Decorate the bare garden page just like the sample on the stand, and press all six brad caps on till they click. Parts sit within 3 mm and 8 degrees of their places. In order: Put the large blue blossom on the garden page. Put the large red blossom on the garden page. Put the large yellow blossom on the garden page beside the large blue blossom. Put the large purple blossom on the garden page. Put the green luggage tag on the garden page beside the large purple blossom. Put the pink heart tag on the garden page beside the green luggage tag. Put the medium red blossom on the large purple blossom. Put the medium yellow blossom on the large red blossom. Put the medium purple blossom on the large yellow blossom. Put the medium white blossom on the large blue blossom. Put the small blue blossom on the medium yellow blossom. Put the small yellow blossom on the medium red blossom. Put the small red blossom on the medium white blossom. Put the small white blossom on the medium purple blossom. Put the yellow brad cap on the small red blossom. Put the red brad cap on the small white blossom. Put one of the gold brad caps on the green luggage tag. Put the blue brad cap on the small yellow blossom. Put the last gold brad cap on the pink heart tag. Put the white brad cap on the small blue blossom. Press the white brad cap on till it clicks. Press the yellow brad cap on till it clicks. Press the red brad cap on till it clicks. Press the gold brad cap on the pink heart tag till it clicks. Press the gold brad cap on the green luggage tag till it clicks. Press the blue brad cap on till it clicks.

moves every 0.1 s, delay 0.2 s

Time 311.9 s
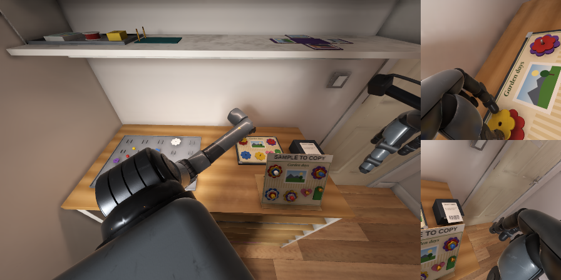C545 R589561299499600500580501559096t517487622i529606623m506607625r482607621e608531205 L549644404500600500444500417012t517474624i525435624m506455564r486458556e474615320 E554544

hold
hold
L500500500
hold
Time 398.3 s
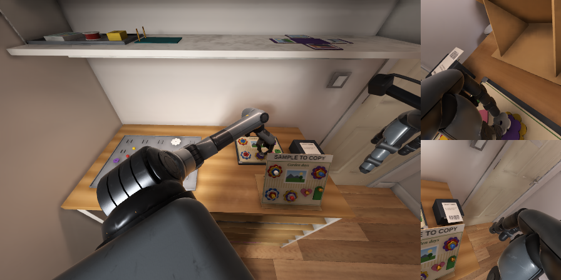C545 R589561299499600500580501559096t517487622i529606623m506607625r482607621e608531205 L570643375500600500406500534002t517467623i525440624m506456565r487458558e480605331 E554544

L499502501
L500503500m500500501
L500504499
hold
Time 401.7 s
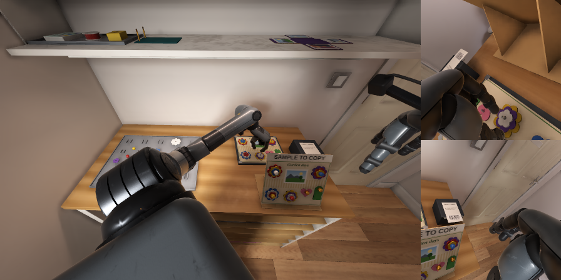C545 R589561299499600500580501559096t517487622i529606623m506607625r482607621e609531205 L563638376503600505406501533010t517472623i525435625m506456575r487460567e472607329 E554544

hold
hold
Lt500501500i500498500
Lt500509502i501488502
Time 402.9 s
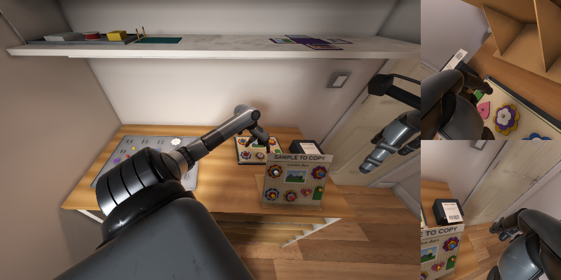C545 R589561299499600500580501559096t517487622i529606623m506607625r482607621e608531205 L562638376503600505406501533069t517511622i529395624m506456575r487460567e472607329 E554544

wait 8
L487498501500496500500t500488502i499511502
L474497502500491500500t500483500i498516500
L461498503500487500500t500483496i498515497
L453499504500484500500t500487490i499511491
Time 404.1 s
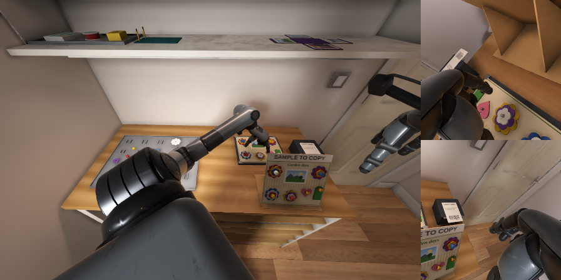C545 R589561299499600500580501559096t517487622i529606623m506607625r482607621e608531205 L560638376503600505405501531067t517510622i529398624m506456575r487460567e470607329 E554544

L448500504499481500500t500488486i499511486
L448500504499481500500t500489489i499511488
L447501504499481500500t500490494i499511493
L447501504499481500500t500490498i499510498e469505470
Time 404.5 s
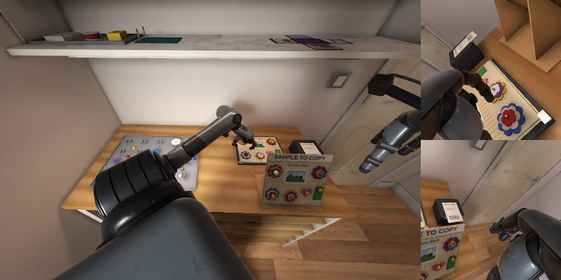C545 R589561299499600500580501559096t517487622i529606623m506607625r482607621e609531205 L541637378502600505400502507035t517489614i527418616m506456575r487460567e453611321 E554544

L447501503500481501500t500495500i499505500e473505469
L447500503500481501500t500498500i499505500e475503469
L448500504499481500500
L447500504499481500500t501499500
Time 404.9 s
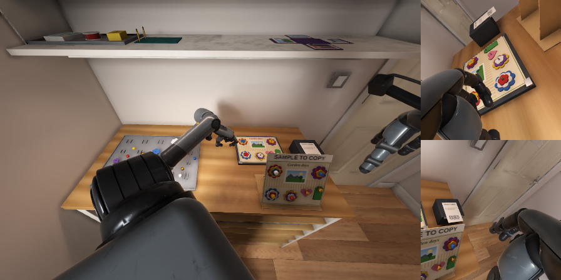C545 R589561299499600500580501559096t517487622i529606623m506607625r482607621e608531205 L518637379502600505402503478017t517477608i526431609m506456575r487460567e438613308 E554544

L448501503499481501500t500498500
L448500503499481501500t500501500i500501500
L447500503500481500500t500498499i500503499m500500498r500500499
L447500503500482500500t500500499i500501500m500500499r500500499
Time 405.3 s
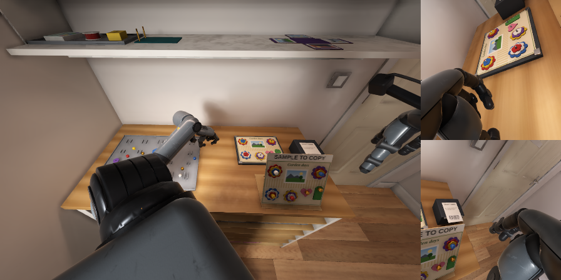C545 R589561299499600500580501559096t517487622i529606623m506607625r482607621e608531205 L495637381501600504413503451014t517476608i526434609m506456575r487460567e430613294 E554544

L448501503499482501500t500498500i500499500m500500501r500500501
L448501503499481501500m500500501r500500501
L448501503499481500500
L448500503499481500500e500500484
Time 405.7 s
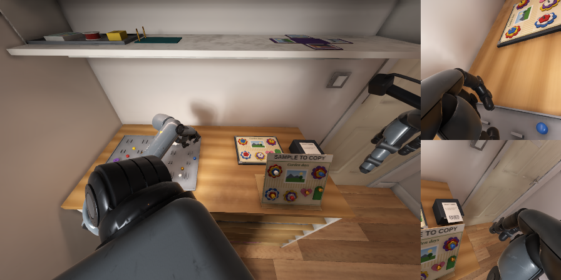C545 R589561299499600500580501559096t517487622i529606623m506607625r482607621e608531205 L472637383500600504430503429013t517475607i526435609m506456574r487460566e425612283 E554544

L448500503500481500500
L448500503500481501500
L448500502499481501500
L448500502499481500500
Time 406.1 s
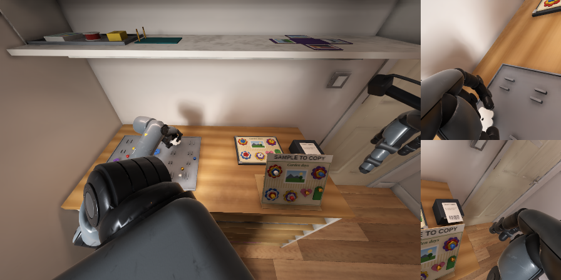C545 R589561299499600500580501559096t517487622i529606623m506607625r482607621e608531205 L449638384500600503453503412013t517474608i526434609m506456575r487460567e424612276 E554544

L449501503500482500500
L449500503500482500500
L448500503499481500500
L449500503499481501500
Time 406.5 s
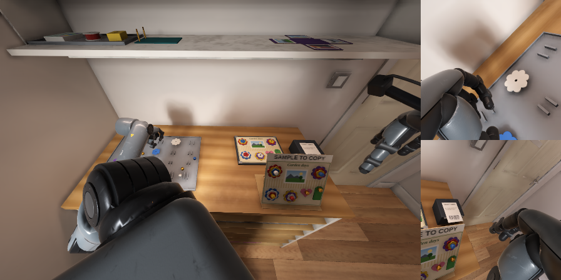C545 R589561299499600500580501559096t517487622i529606623m506607625r482607621e608531205 L426638386500600502480502402013t517474608i526434609m506456575r487460567e423611274 E554544

L450501503500481501500
L450504503500481500500
L452512502500481500500
L458521502499482501500
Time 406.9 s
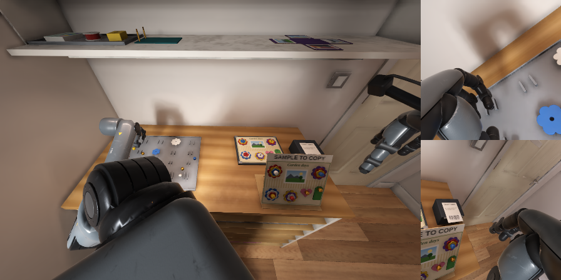C545 R589561299499600500580501559096t517487622i529606623m506607625r482607621e608531205 L404638387500600501509501400013t517474608i526434609m506456575r487460567e422610276 E554544

L474527501499486501500
L488527501500490501500
L497518500500495501500
hold
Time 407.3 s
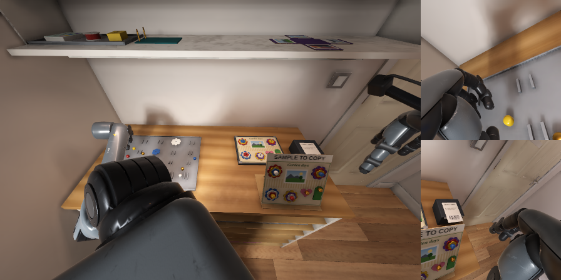C545 R589561299499600500580501559096t517487622i529606623m506607625r482607621e609531205 L386646389501600500535499406013t517474608i526434609m506456575r487460567e423610281 E554544

hold
hold
L504504503
L507509506
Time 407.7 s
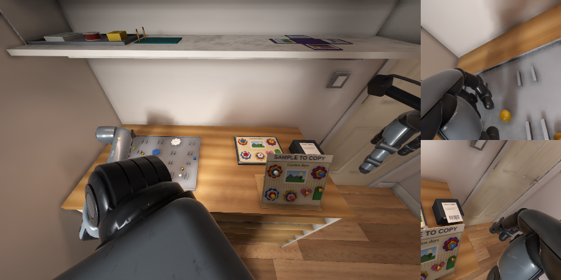C545 R589561299499600500580501559096t517487622i529606623m506607625r482607621e608531205 L385650389500600500539500408013t517474608i526434609m506456575r487460567e424612281 E554544

L506511505
L503510502
L501508500
L500506500
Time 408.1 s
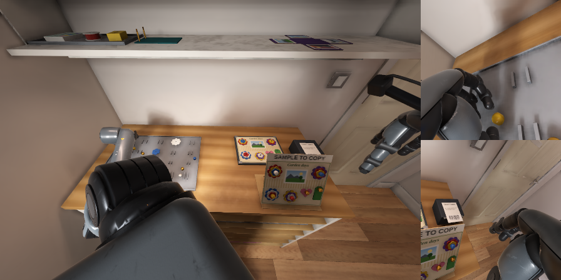C545 R589561299499600500580501559096t517487622i529606623m506607625r482607621e608531205 L387653390500600500539500408013t517474608i526434609m506456575r487460567e425613283 E554544

hold
hold
L500502500
hold
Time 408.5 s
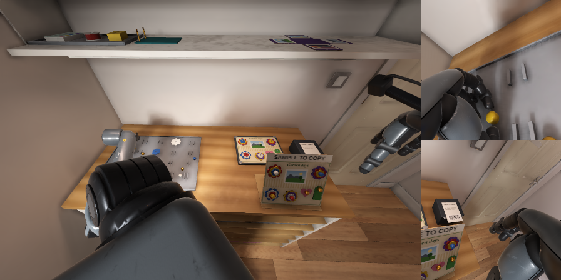C545 R589561299499600500580501559096t517487622i529606623m506607625r482607621e608531206 L387655391500600500539500408012t517474608i526434609m506456575r487460567e426613283 E554544

Lt500497500i500502501
L500501500t500495500i500504500
Li500505500
L500501499t500497500i500505500
Li500505500
Lt500499500i500505500
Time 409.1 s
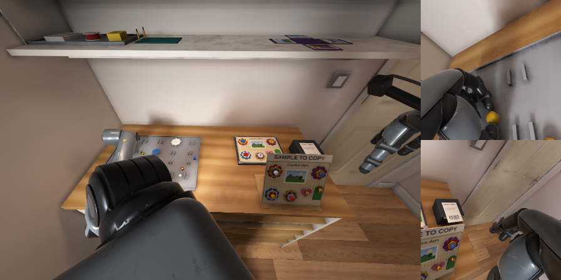C545 R589561299499600500580501559096t517487622i529606623m506607625r482607621e608531205 L387655391500600500539500408007t517470608i525436609m506456575r487460567e426613283 E554544

Lt500498500i500502500
Lt500501499i500501499r500500499
L500500500t501499498i500503498m500500497r500500497
L500498500t501498498
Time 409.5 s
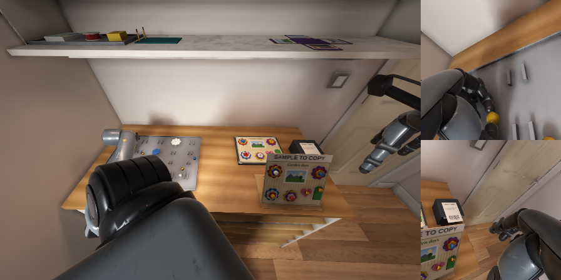C545 R589561299499600500580501559096t517487622i529606623m506607625r482607621e608531205 L387655391500600500539500408004t517469608i525440609m506456575r487460567e426613283 E554544

L501493500t501496499i500504499m500500497r500500497
L503485500500501500500t500496499m500500497r500500497
L508480500500503500500i500504499m500500497r500500497
L522478499500507500500t500496499m500500497r500500497
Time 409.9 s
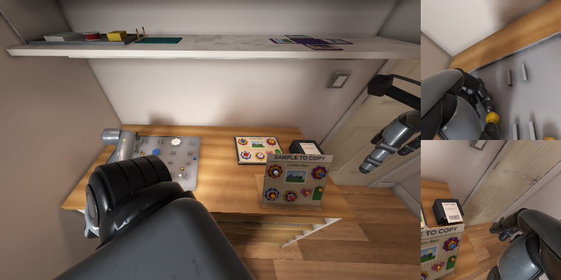C545 R589561299499600500580501559096t517487622i529606623m506607625r482607621e609531205 L387654390500600500539500408004t518469607i525441608m506456572r487460564e426613283 E554544

L536482498500511500500i500505498m500500497r500500497
L545489497500512500500m500500497
L549494497500513500500m500500497r500499497
L551498497500514499500
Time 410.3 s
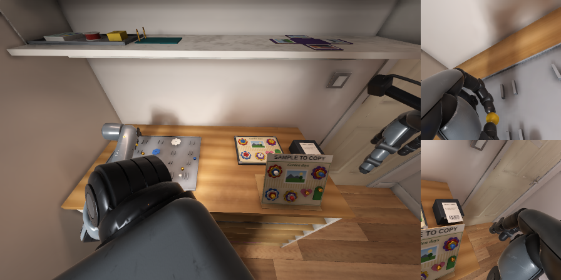C545 R589561299499600500580501559096t517487622i529606623m506607625r482607621e609531205 L397646390500600500529500404003t517468607i525442609m506456568r487460560e425613280 E554544

L553500497500514499500t502495499m500500497
L553501497500513499500m500499498r500499499
L551500497500513499500
L552500497500514499500
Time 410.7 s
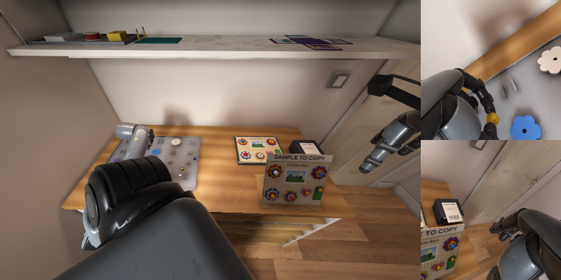C545 R589561299499600500580501559096t517487622i529606623m506607625r482607621e608531205 L419645388500600500509500400003t517468607i525442609m506456565r487459557e428615276 E554544

L551500497499513500500
L552500497499513500500
L552499497500514499500
L552500497500514499500
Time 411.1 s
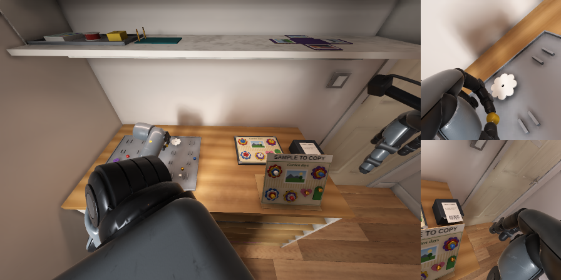C545 R589561299499600500580501559096t517487622i529606623m506607625r482607621e608531205 L442645386499600500490500401003t517468607i525442609m506455563r487458557e431617275 E554544

L552500497500513499500
L552499497500513499500
L553500497500514499500
L552500497500514500500
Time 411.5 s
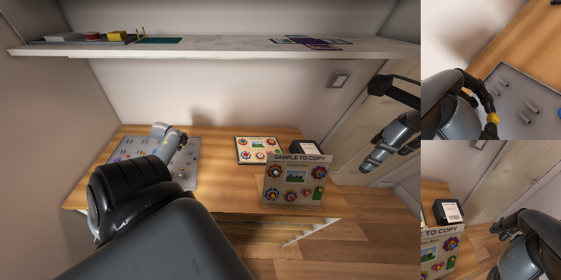C545 R589561299499600500580501559096t517487622i529606623m506607625r482607621e608531205 L464645385500600500470500405003t517468607i525442609m506455563r487458557e435619277 E554544

L552500496500513500500
L552500496500513499500
L552499497500513499500
L552499497500514499500
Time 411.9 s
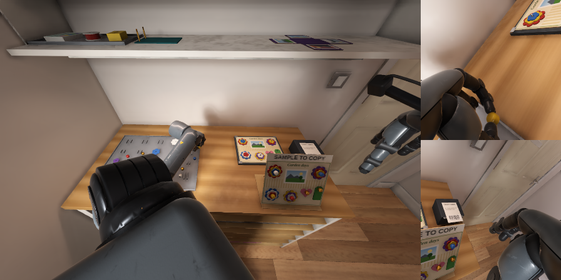C545 R589561299499600500580501559096t517487622i529606623m506607625r482607621e608531205 L487645383499600500451500413003t517468607i525442609m506455563r487458557e439621283 E554544

L552500496500514499500
L553500496500513499500
L552500496500513500500
L552499496500513500500
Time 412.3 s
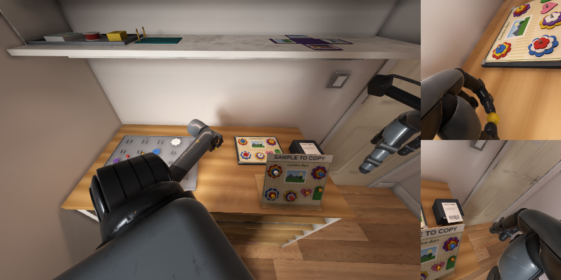C545 R589561299499600500580501559096t517487622i529606623m506607625r482607621e608531205 L510645381500600500434500425003t517468607i525442609m506455563r487458557e445622292 E554544

L551500496500513499500
L550501496500513499500
L546503496500512499500e527499517
L535507497500509499500
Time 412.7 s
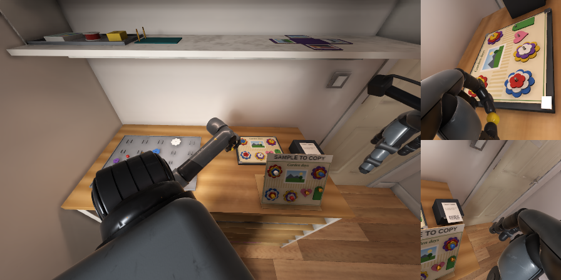C545 R589561299499600500580501559096t517487622i529606623m506607625r482607621e608531205 L533645379500600500420500439003t517468607i525442609m506455563r487458557e455622302 E554544

L523509497500506499500
L511506499
hold
hold
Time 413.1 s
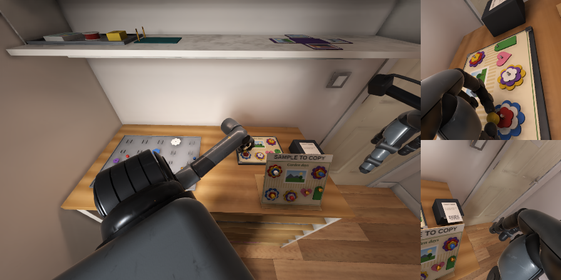C545 R589561299499600500580501559096t517487622i529606623m506607625r482607621e608531205 L548647378500600500413500451003t517468607i525442609m506455563r487458557e464621308 E554544

hold
L501501498
L502503496
L502503497
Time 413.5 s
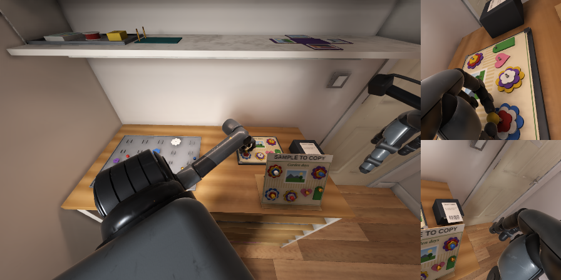C545 R589561299499600500580501559096t517487622i529606623m506607625r482607621e608531205 L549648378500600500413500452003t517468607i525442609m506455563r487458557e465621308 E554544

L501503499
L500504500
L499505500
hold
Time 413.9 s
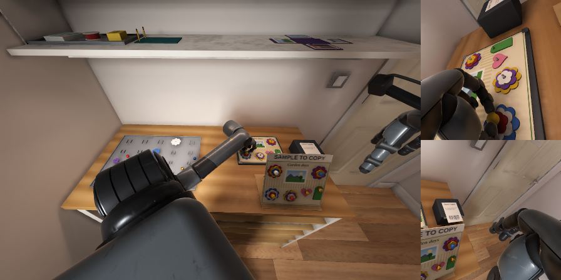C545 R589561299499600500580501559096t517487622i529606623m506607625r482607621e608531205 L550649377500600500413500452003t517468607i525442609m506455563r487458557e465622307 E554544

hold
hold
Lt501498500i500502499
Lt501500500i500501500
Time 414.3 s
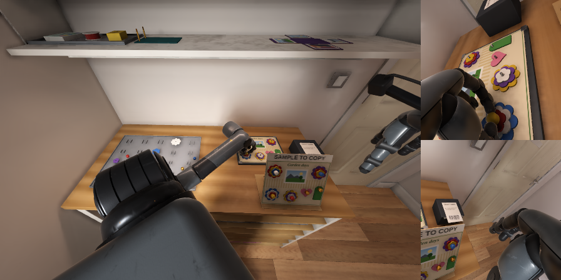C545 R589561299499600500580501559096t517487622i529606623m506607625r482607621e608531205 L550651377500600500413500452003t517468607i525442609m506455563r487458557e464622307 E554544

Lt500501500i500499500
Lt500502500i500498500
Lt500502499i500498499
Lt500503500i500497500
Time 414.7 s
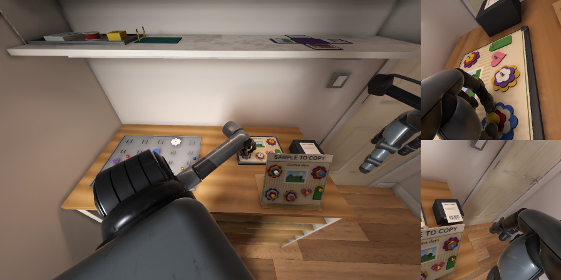C545 R589561299499600500580501559096t517487622i529606623m506607625r482607621e608531205 L550651377500600500413500452005t517470608i525441609m506455563r487458557e464622307 E554544

Lt500505500i501494500m500501504r500501504
Lt500503500m500500506r500502506
Lm500500506r500502506
Lm500500506r500501506
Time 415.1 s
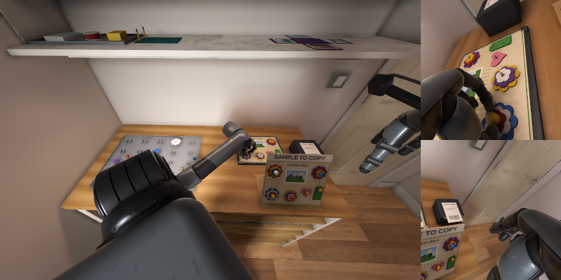C545 R589561299499600500580501559096t517487622i529606623m506607625r482607621e608531205 L550651377500600500413500452010t517473608i525437609m506455564r487458557e464622307 E554544

L500498500m500501505r500500504
L500496500m500501504
L495493500
L485491500500498500500r500500501
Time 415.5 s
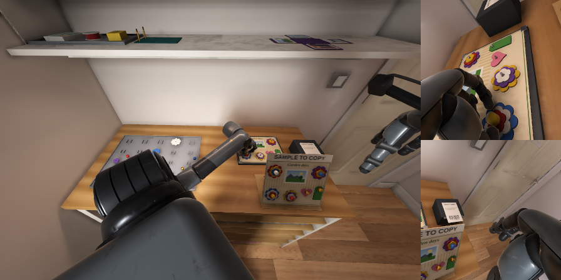C545 R589561299499600500580501559096t517487622i529606623m506607625r482607621e608531205 L550650377500600500413500452013t517474607i526434609m506456572r487460565e464622307 E554544

L472492500500495500500
L460495499500491501500
L452498499500488501500
L450500499500487500500
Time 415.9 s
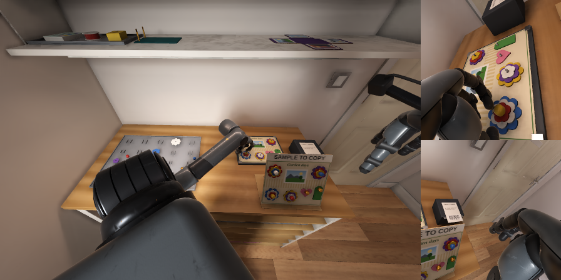C545 R589561299499600500580501559096t517487622i529606623m506607625r482607621e608531205 L543647377500600500414501448012t517474607i526434609m506457574r487460567e460622305 E554544

L449500499500487500500
L448500499500487501500
L448500498499487501500
L447501498499486500500
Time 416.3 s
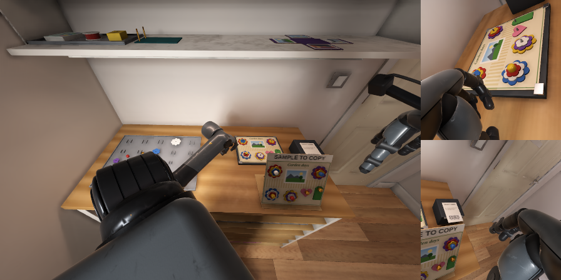C545 R589561299499600500580501559096t517487622i529606623m506607625r482607621e608531205 L522647377501600501426501433012t517474607i526434609m506457574r487460567e448622294 E554544

L448500499500486500500e486498472
L448500499500487501500
L448500498500487501500
L449500498500487501500
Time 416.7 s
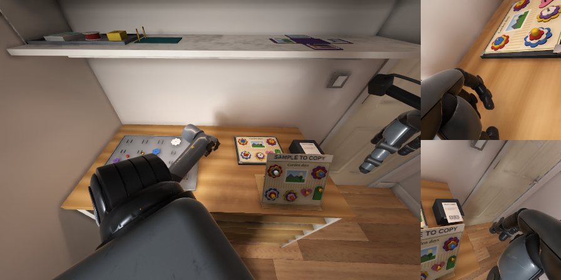C545 R589561299499600500580501559096t517487622i529606623m506607625r482607621e609531205 L499647376501600500441501419012t517474607i526434609m506457574r487460567e440621282 E554544

L448500499500487501500
L448500499500486501500e479486483
L448500498500486500500e478485484
L448500498500487500500e486489484
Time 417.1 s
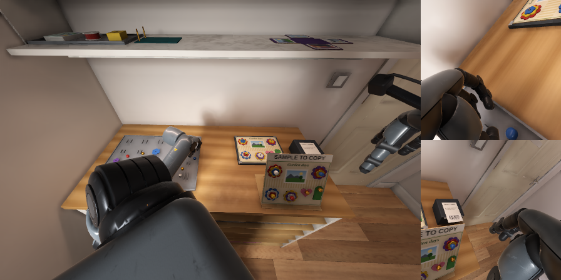C545 R589561299499600500580501559096t517487622i529606623m506607625r482607621e608531205 L476646376500600500458500409012t517474607i526434609m506457574r487460567e434619272 E554544

L448500498500487501500e485487486
L448500498500486501500e481483488
L448499499500487500500
L449499499500487500500
